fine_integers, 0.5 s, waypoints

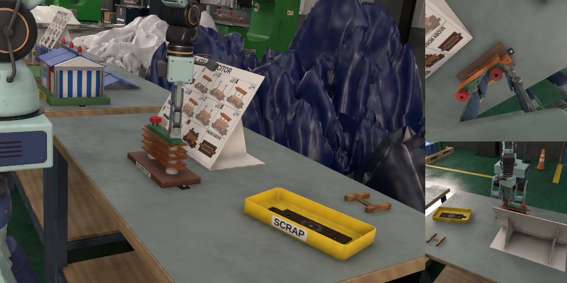R 451 141 138, 0 0 -100, -35 -94 0, 43. Base. Camera -69 -895 457, 50 82 -29, 86 -50 9
45110,14106,13812,-30903,5588,-37,4314,0,0,0

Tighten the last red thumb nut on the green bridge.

45066,14100,13793,-30991,5054,-34,315,1,-8,1
